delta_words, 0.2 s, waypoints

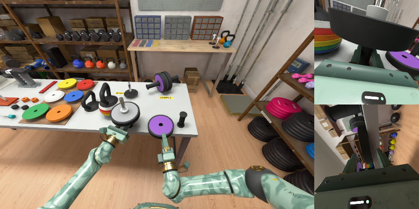R 34 532 279, -15 -1 99, 0 100 1, 58. L -164 494 372, 40 -1 92, 92 1 -40, 29. Base. Head 4 45. Camera 546, 0 71 71, 100 0 0

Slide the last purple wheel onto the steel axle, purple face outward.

R left 3 away 26 tipnear 1 tipright 1 L down 3 tipnear 1 close 28 B500499500
